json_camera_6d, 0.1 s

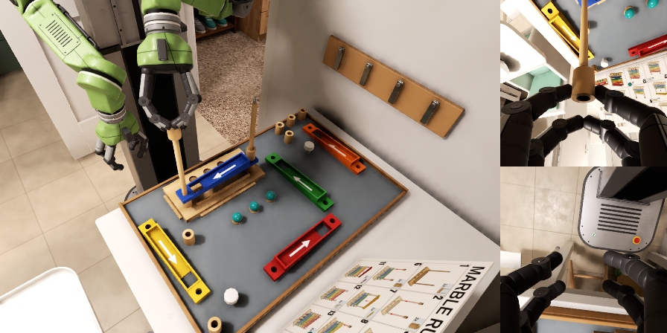R -331 -29 825, -13 59 80, 67 -54 51, 44, tips 18 -30 147, 18 30 147, -18 30 147, -18 -30 147. L -140 -78 558, 5 98 19, 99 -8 14, 19, tips 18 17 146, 18 -18 147, -18 -6 143, -18 7 143. Base. Camera 1446, 6 -65 -76
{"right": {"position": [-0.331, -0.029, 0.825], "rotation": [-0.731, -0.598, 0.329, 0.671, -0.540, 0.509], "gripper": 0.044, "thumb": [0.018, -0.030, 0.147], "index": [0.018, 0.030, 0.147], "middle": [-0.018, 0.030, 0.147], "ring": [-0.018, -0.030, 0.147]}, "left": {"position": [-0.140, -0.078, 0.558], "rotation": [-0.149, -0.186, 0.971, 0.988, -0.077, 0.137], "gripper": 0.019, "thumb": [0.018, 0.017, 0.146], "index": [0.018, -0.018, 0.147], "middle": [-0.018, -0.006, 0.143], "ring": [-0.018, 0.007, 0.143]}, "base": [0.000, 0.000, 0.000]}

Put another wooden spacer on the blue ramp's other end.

{"right": {"position": [-0.331, -0.029, 0.825], "rotation": [-0.731, -0.599, 0.328, 0.671, -0.539, 0.509], "gripper": 0.044, "thumb": [0.018, -0.030, 0.147], "index": [0.018, 0.030, 0.147], "middle": [-0.018, 0.030, 0.147], "ring": [-0.018, -0.030, 0.147]}, "left": {"position": [-0.142, -0.072, 0.566], "rotation": [-0.149, -0.185, 0.971, 0.988, -0.076, 0.137], "gripper": 0.004, "thumb": [0.018, 0.004, 0.142], "index": [0.018, 0.001, 0.140], "middle": [-0.018, -0.001, 0.140], "ring": [-0.018, 0.002, 0.140]}, "base": [0.000, 0.000, 0.000]}
